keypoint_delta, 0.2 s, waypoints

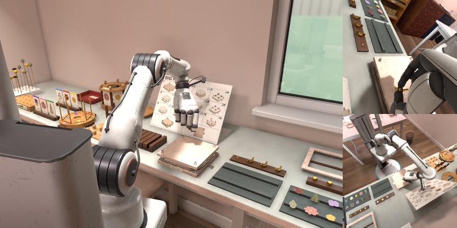R 79 564 1124, 0 100 -1, 17 -1 -99, 3, tips 25 48 155, 26 81 156, 9 64 89, -14 60 79, -31 59 72. Base. Camera 664, -1 39 92, 100 2 0

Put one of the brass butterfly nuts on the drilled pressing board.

R471505516499500497497500506t501506498i501494497m500500500r500500500l501500500 B500500500
